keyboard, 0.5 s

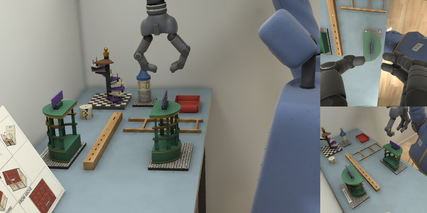R -6 450 1568, 8 100 1, 99 -8 -15, 40, tips 0 -32 159, 15 31 160, -15 30 160. Base. Camera 1543, -1 34 94, 100 4 0

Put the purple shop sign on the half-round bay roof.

esc
